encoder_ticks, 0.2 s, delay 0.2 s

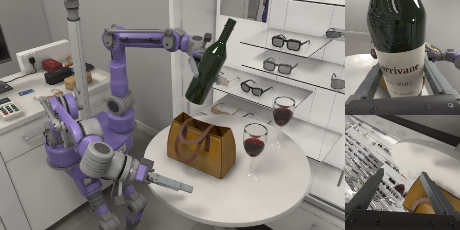R joints 19 39 70 64 64 -128, 724 -223 1186, 62 62 -48, -74 27 -61, 80. L joints 12 -2 76 89 54 110, 564 97 1348, 74 -67 -10, -58 -70 41, 71. Torso joints 292. Camera 1143 -686 1803, -59 62 -53, 74 67 -3
2259,2489,2849,2776,2773,595,80,2181,2023,2908,3066,2658,3295,71,292

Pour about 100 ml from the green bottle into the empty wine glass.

2259,2487,2851,2776,2772,595,80,2221,1958,3075,3055,2672,3117,61,292
